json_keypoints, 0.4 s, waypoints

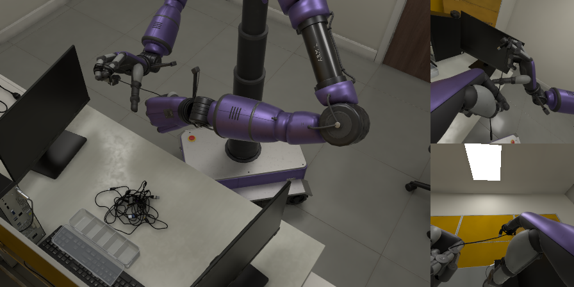R 592 254 1067, 26 96 -8, 47 -5 88, 168, tips 26 -18 216, 42 184 218, 11 182 220, -17 71 115, -37 68 105. L 414 266 1009, -16 -80 -58, -98 4 21, 0, tips 13 -87 212, 33 -75 215, 12 -79 110, -18 -75 98, -39 -73 89. Camera 471 1529 2286, -12 -62 -78, -98 17 2
{"right": {"points": [560.7, 139.0, 1077.3, 548.3, 259.4, 984.6, 636.6, 249.2, 1150.3], "thumb": [26.0, -18.3, 216.2], "index": [41.6, 184.3, 217.6], "middle": [11.3, 182.4, 219.6], "ring": [-17.3, 70.5, 115.3], "little": [-37.1, 68.4, 104.5]}, "left": {"points": [433.2, 362.0, 1078.7, 404.3, 266.8, 1010.8, 423.8, 265.9, 1006.7], "thumb": [13.0, -86.8, 212.3], "index": [33.2, -75.4, 214.8], "middle": [11.5, -79.1, 109.5], "ring": [-17.8, -75.3, 98.0], "little": [-38.8, -73.1, 89.0]}}

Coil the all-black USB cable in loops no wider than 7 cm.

{"right": {"points": [589.1, 154.6, 1033.0, 611.6, 256.8, 922.1, 668.7, 265.4, 1101.1], "index": [43.5, 190.8, 214.8], "middle": [9.7, 185.5, 219.3], "ring": [-17.7, 69.8, 115.3], "little": [-37.3, 68.5, 104.0]}, "left": {"points": [435.5, 374.1, 1071.3, 399.8, 274.7, 1013.4, 419.0, 273.1, 1007.8], "thumb": [28.2, -101.6, 206.9], "index": [33.8, -63.4, 209.1], "middle": [11.4, -78.1, 110.0], "ring": [-17.4, -75.2, 97.5], "little": [-37.7, -73.7, 89.1]}}
